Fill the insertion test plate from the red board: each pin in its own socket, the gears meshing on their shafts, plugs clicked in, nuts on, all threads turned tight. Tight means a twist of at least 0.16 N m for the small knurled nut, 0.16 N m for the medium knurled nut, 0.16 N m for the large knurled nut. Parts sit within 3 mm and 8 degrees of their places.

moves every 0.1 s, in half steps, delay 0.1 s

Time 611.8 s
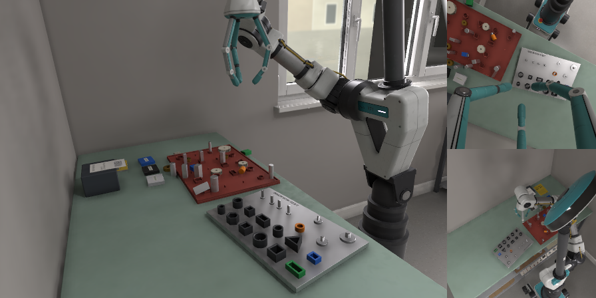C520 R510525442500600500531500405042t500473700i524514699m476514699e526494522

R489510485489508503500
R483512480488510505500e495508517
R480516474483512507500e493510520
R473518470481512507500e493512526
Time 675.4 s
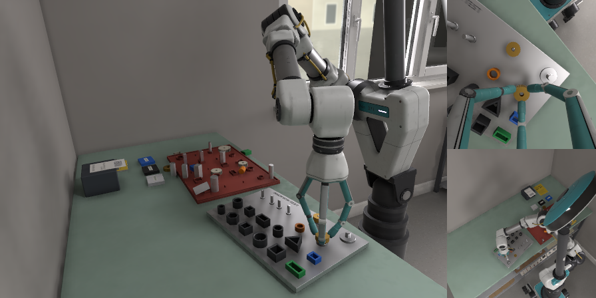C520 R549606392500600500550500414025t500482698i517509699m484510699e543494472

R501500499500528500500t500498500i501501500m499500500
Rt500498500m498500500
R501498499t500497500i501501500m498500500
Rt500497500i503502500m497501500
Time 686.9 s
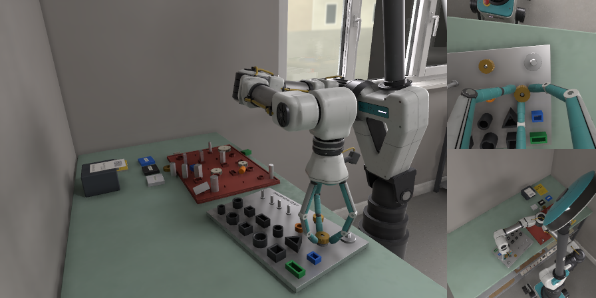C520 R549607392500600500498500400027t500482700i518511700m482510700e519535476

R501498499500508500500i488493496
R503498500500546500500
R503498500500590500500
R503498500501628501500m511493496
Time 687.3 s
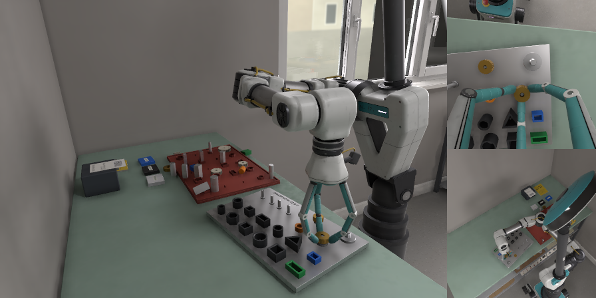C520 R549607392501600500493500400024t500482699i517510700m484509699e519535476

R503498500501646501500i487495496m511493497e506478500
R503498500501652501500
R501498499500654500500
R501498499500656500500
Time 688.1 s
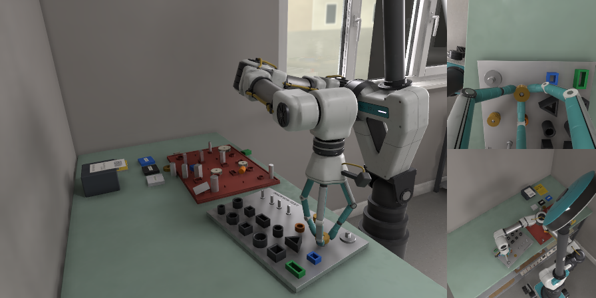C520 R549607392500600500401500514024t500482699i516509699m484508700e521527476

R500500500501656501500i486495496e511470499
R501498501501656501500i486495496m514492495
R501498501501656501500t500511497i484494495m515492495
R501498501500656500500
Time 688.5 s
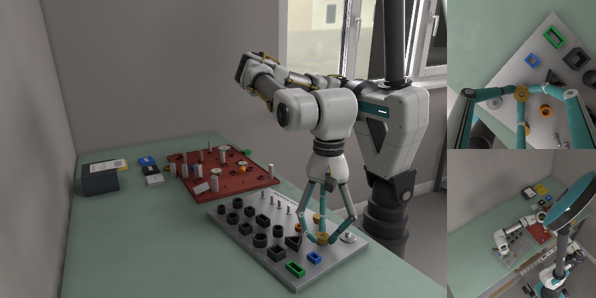C520 R549608392500600500444500583024t500482699i516510699m484508700e523522476

R501498501500656500500e515464498
R501498501500656500500
R501498501501656501500
R501500501501658501500
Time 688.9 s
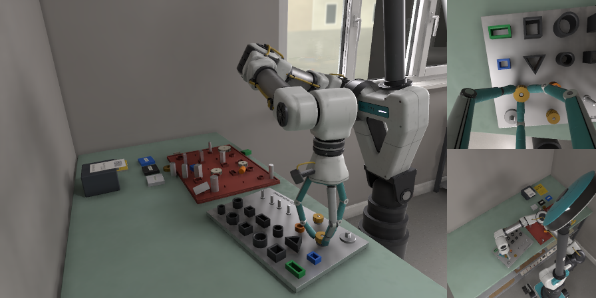C520 R549608391500600500513500599024t500482699i516510699m483508700e525518476

R501498501500658500500
R501498501500656500500e525460496
R501498501500656500500
R501498501501656499500
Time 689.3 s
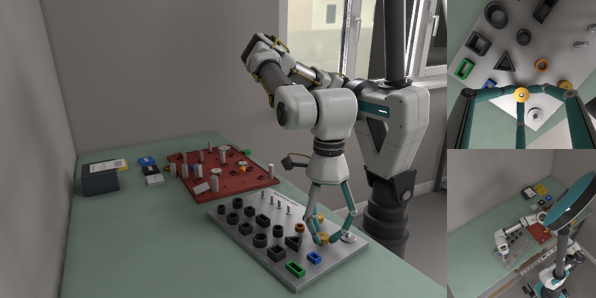C520 R549608392500600500588500548024t500482699i515510699m483508700e529510475

R503498500500656500500i486493495m517493494
R503498500500656500500e538456491
R503498500500656500500
R503498500500656500500
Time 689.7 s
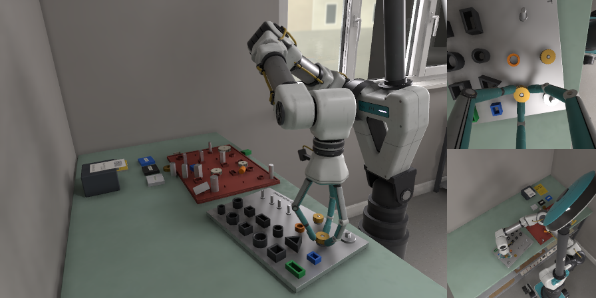C520 R549608392500600500594500467024t500482699i516510699m484508700e535502474

R503498500501648499500t500508498i489495497m512494496
R503498500501610499500t500503499i496498499m504498499
Rt500499500i500501500m499500500
R503500500500528500500t500499500i501501500m499500500
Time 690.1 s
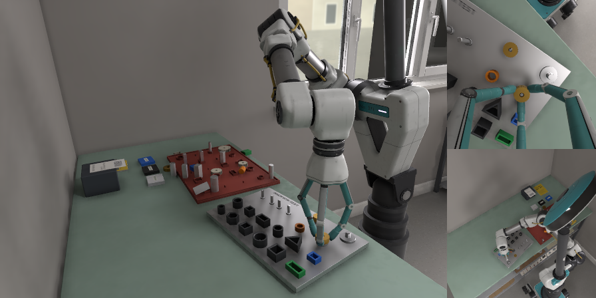C520 R549608392500600500553500415025t500482699i516510700m483509700e540498473

Rt500498500i501501500m499501500
Rt500498500i502501500m498501500
Rt500495500i504502500m495503500
Rm496503500
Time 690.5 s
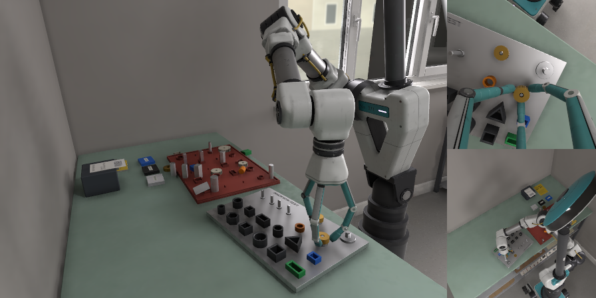C520 R549608392500600500542500409029t500479699i518511700m481510700e541497473

hold
hold
R501498501500492500500m501500499
R503498500500454500500
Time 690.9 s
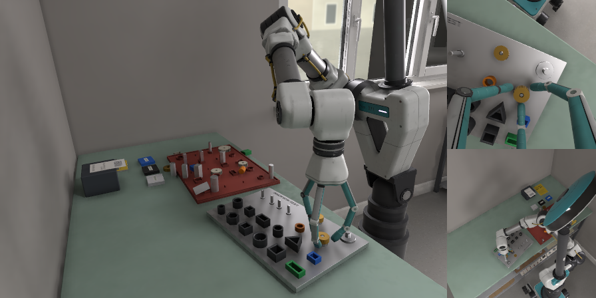C520 R549608392500600500542500409038t500475699i521513700m477513700e541497473

R503498500500410500500
R501498499500372500500
R501498499499354501500
R500498500499348501500e461544508
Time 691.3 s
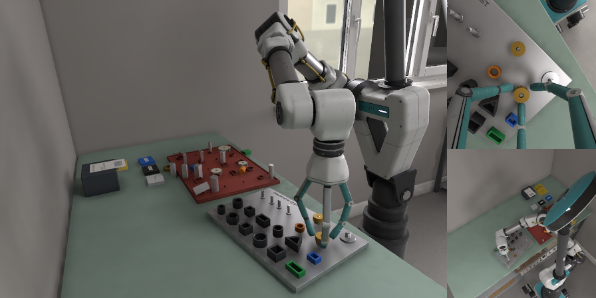C520 R549608392500600500578500438037t500475699i521513700m478512699e537500473

R503498500499346501500
R501498499500346500500
R501498499500344500500
R500498500500344500500
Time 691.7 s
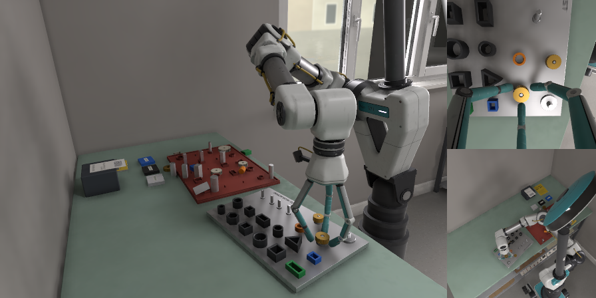C520 R549608392500600500599500515037t500475699i521513700m478513699e531507475

R501498501500344500500
R503498500499346501500
R503498500499346501500e479538500
R503498500499344501500
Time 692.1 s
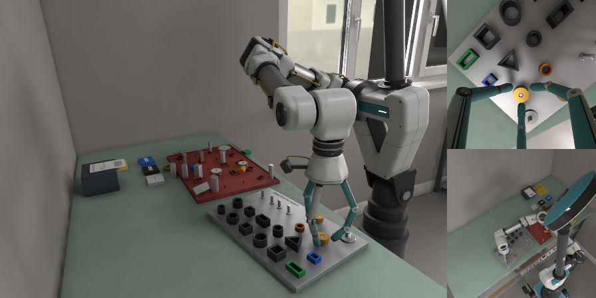C520 R549608392500600500556500583037t500475699i521513700m478513699e526514476

R503498500500344500500
R501498499500344500500
R501500499500344500500
R501498499500344500500e486536501
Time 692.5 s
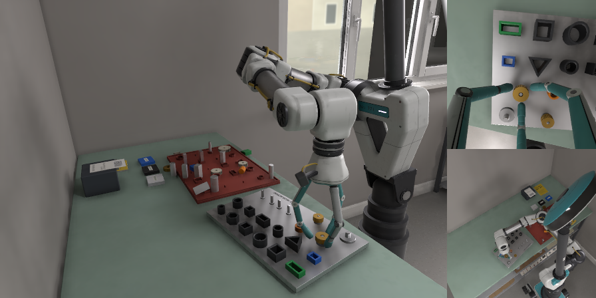C520 R549608392500600500476500597037t500475699i521513700m478513699e523520476

R503498500500344500500
R503498500500344500500
R503500500500344500500
R503500500500344500500
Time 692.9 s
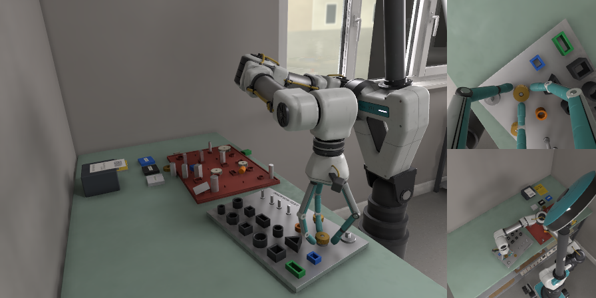C520 R549608392500600500407500538037t500475699i521513700m478513699e521527476

R501498499497344500500e489528503
R503498500500344500500
R503498500500344500500
R503498500500344500500
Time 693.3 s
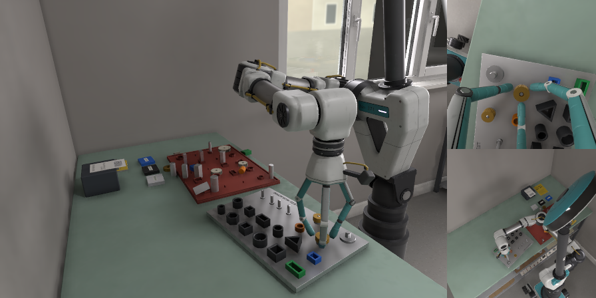C520 R549608392500600500406500467037t500475699i521513700m478513699e520530476

R503498500500344500500t500502500i497498499m502499500
R501498499500346500500t500505500i495497499m504498500
R501498499500352500500i495497500e497520497
R503500500500390500500t500505500i496498500m503498500
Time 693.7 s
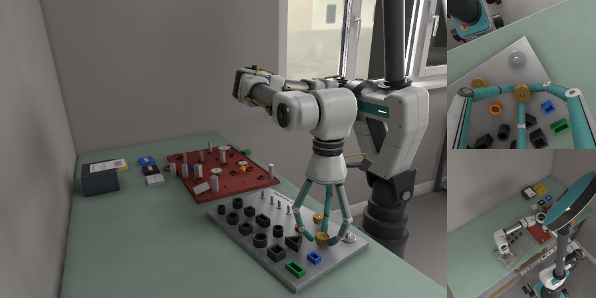C520 R549608392500600500461500408030t500479699i518511699m481511699e519534476

Rt500505500i501500500m503498500
Rt500505500m503498500
Rt500502499i496496498m503499499
Rt500505498i490493497m508496497
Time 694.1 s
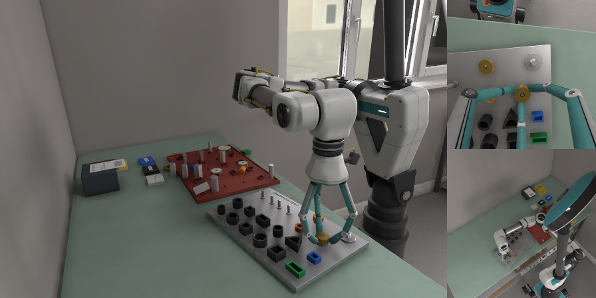C520 R549608392500600500497500400027t500483700i519511700m483510700e519535476

Rm509495497
R501498499500506500500t500507498i490494497m510495497
R501498499500546500500i490495497
R501498499500590500500
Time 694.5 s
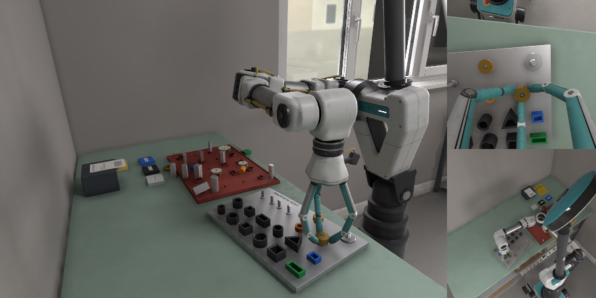C520 R549608392500600500496500400025t500483699i517510699m484509699e519535476

R501498499500628500500i489495497m509494497
R503498500500646500500i488496497e504478501
R503498500500652500500t500508498m509493497
R501498499501654501500t500509497i487495496m510493496
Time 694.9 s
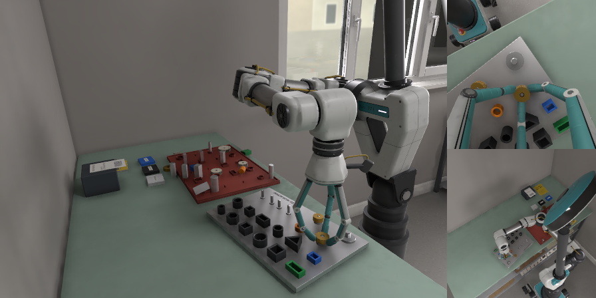C520 R549608392500600500429500429024t500482699i517509699m484509699e519532476

R501498499501656501500t500510496i485494495m512492495
R501498499501656501500
R500498500500656500500m512492496
R500498500500656500500i485495496e507470504
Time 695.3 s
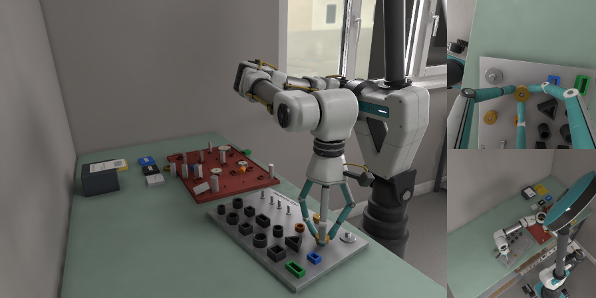C520 R549608392500600500400500504024t500482699i517509699m484508699e520529476

R500498500500656500500
R501498501500656500500
R501498501500656500500
R501498501500656500500
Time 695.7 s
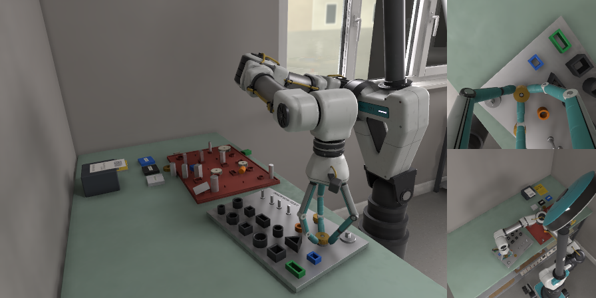C520 R549608391500600500428500569024t500482699i516509699m483508699e522525476

R501498501501656501500
R501498501503656500500e515468498
R501498501500656500500
R501498501500656500500
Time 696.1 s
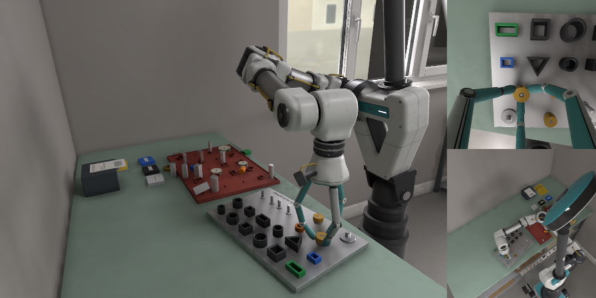C520 R549608391500600500503500600024t500482699i516509699m483508699e524520476

R501498501500656500500t500511497i488494496
R503498500500656500500t500509498i489495497m512494496e522462496
R503498500500656500500t500508498i491496497m511495496
R501498501500656500500t500509498i489495497m512494496
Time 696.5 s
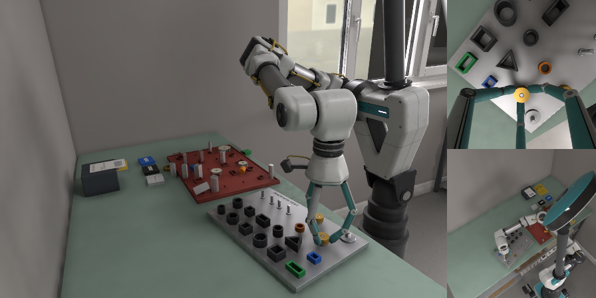C520 R549608391500600500576500565024t500482699i516510699m483508699e526514476

R501498501500656500500t500507498i492496497m510495496
R501498501501656499500e534456492
R503498500501656499500
R503498500500656500500t499508498i490496497m511493496
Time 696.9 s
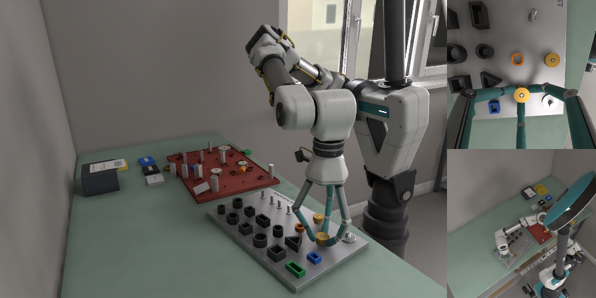C520 R549608392500600500599500488024t500482699i516509699m483509699e531507475

R503498500500656500500t499509498i488495496m512492496
R503498500500648500500t500507498i490496497m510494497
R503498500500610500500t500502499i497498499m503498499
R503498500500566500500t500499500i501500500m500501500
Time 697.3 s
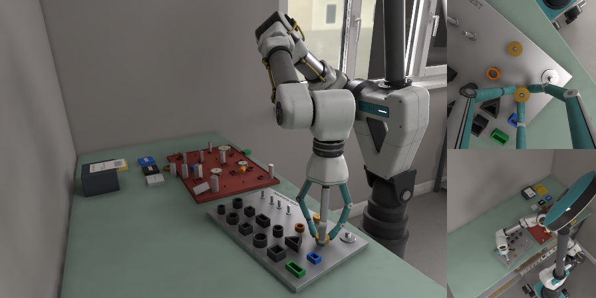C520 R549608392500600500559500420024t500482699i516510699m483509699e538500473

Rt500499500i501501500m499501500
Rt500498500i501502500m498501500
Rt500498500i502502500m498501500
Rt500497500i503502500m497501500
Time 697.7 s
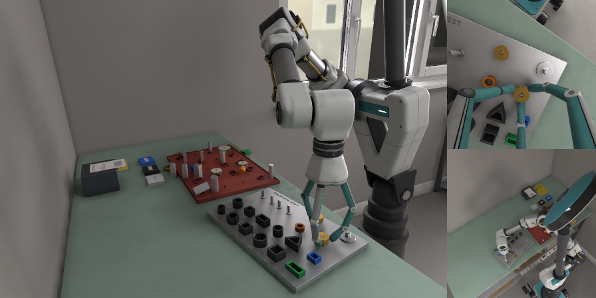C520 R549608392500600500542500409030t500479699i519511699m481510699e540497473

Rt500496500i503502500m498501500
Ri502501500m498501500
Rm499501500
R503498500500492500500
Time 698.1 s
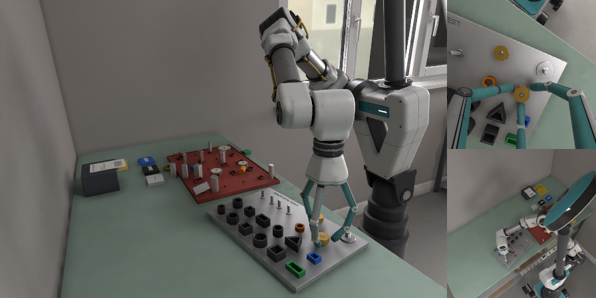C520 R549608392500600500542500409037t500475699i521513699m478512699e540497473

R503498500500456500500
R503498500500414500500
R500498500500380500500t500499500m500501500
R500498500500364500500
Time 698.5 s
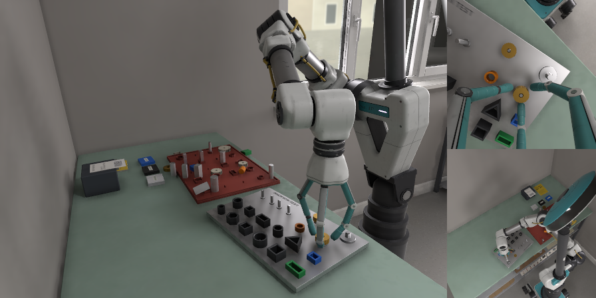C520 R549608392500600500564500423037t500475699i522513699m478512699e538499473

R500498500500358500500
R501498499499354501500
R501498499499354501500
R503498500499354501500
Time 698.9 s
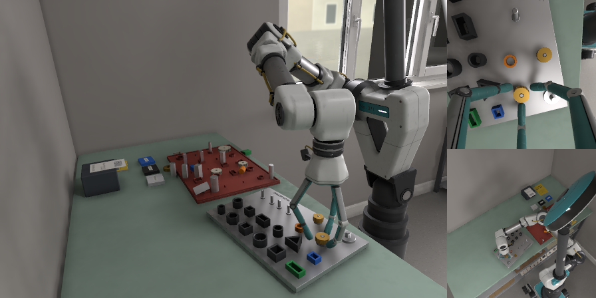C520 R549608392500600500599500488038t500474699i522513699m478513699e532506475

R503498500500354500500e472542504
R503500500500354500500
R501500499500354500500
R501498499499354501500t500502500i498499500m501499500
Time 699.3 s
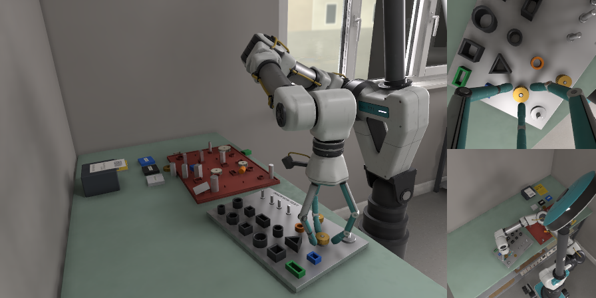C520 R549608392500600500579500562038t500474699i522513699m478513699e527512476

R503498500499354501500t500504500i496497500m503498500
R503498500499360501500
R503500500500396500500t500504500i496498500m503498500e490522499
Rt500504500i496498500m503498500
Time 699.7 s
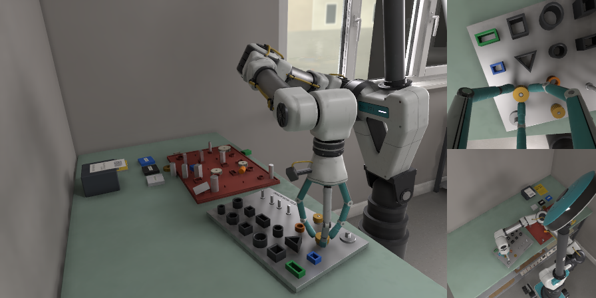C520 R549608392500600500507500600029t500479699i517510699m481511699e524520476

R501498499500474500500t500504500i496498500m503498500
Rt500499500i500499500m504498500
Rt500503499i496497498
R503498500t500507497i491494496m508496497
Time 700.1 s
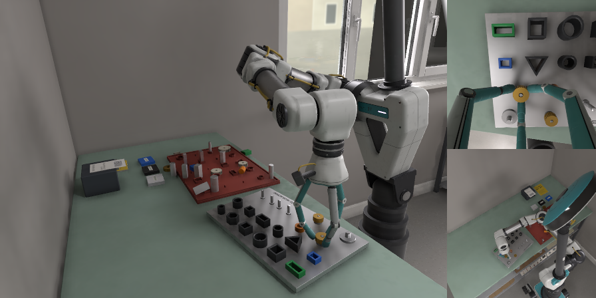C520 R549608392500600500496500600027t500479699i516510700m483510700e524519476

R503498500500506500500t500511497i487492495m511494496
R503498500500534500500t500515496i481488493m518490493
R503498500500566500500t500516495i480487492m519489492
R503498500501592501500i479488492
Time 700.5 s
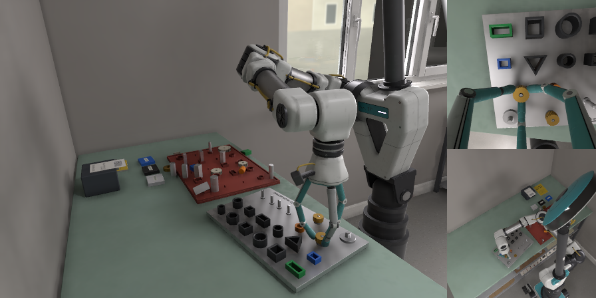C520 R549608392500600500504500600024t500481699i515509699m485510699e524519476

R503498500501606501500t500516495i478488491m519488492
R503496500500612500500
R501498499500610500500
R501498499500590500500
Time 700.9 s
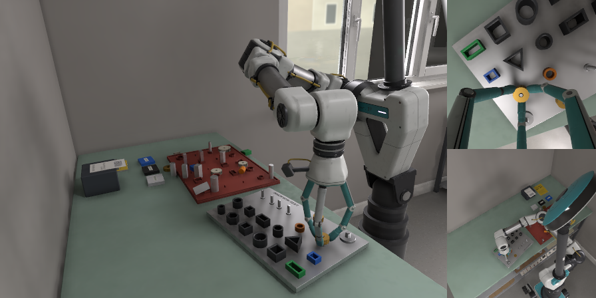C520 R549608392500600500556500583023t500481699i515509699m485509699e526516476

R501498499500566500500
R503496500500548500500
R501496501500538500500
R501498501500536500500
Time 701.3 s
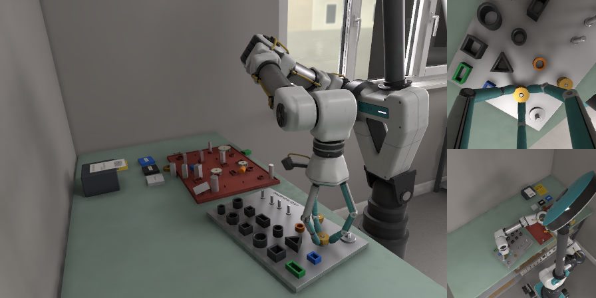C520 R549608392500600500582500557023t500482699i515509699m485510699e527513476

R501498499500534500500
R501498499500534500500
R501496499501534501500m519487492
R501496501501534501500
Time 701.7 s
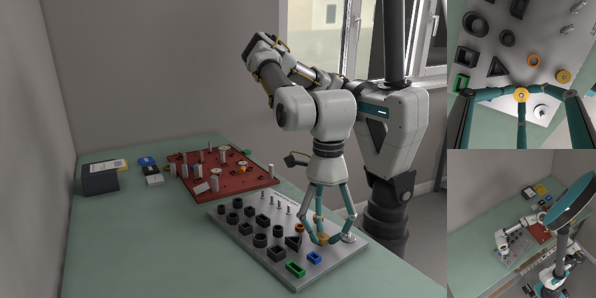C520 R549608392500600500591500541023t500482699i515509699m485510699e528512475

R501496501500534500500
R501498501500534500500
R500498500500534500500
R501498499500534500500i478487491m520487491
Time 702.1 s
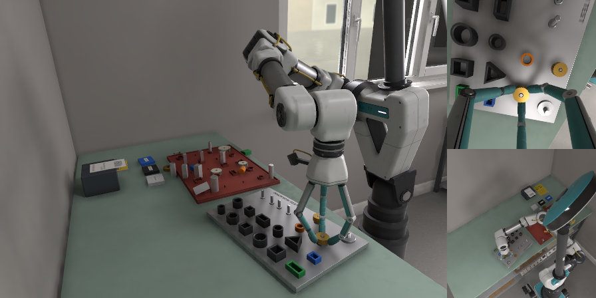C520 R549608392500600500598500521023t500482699i515509699m484509699e529510475

R501496499500534500500t500518494i475485490m523485490
R501496501500534500500t500520493i472484488m526483488
R501496501500534500500t500521492i471483486m527482487
R501498501500534500500
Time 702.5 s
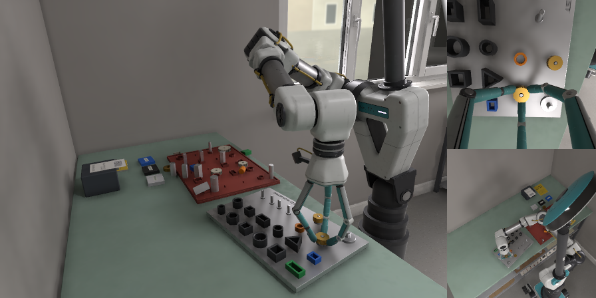C520 R549608392500600500600500505023t500482698i515509699m485509699e530509475

R503498500500534500500
R503496500500534500500t500514496i480487492m519487492
R503496500501534501500e511486497
R503496500500534500500
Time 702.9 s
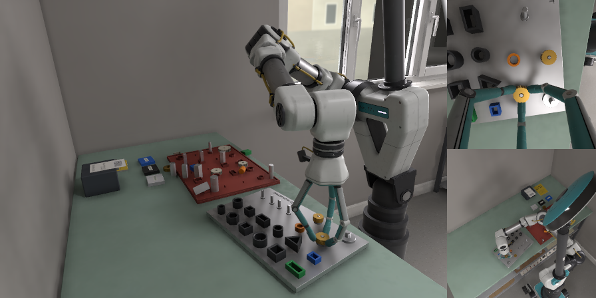C520 R549608392500600500599500485023t500482698i515509699m484509699e531507475

R501498501500534500500
R500498500500534500500
R500498500500534500500
R500496500501534501500t500515495i478487491m520486491
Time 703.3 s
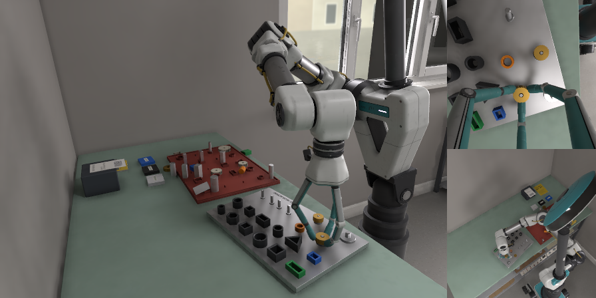C520 R549608392500600500595500469023t500482699i515509699m485509699e532505475

R501496501500534500500t500518494i474486489m522485490
R501496501500534500500t500520493i471485487m525482488
R501498501500536500500t500521492i469484486m526481487
R501496501500536500500t500521493i469485486
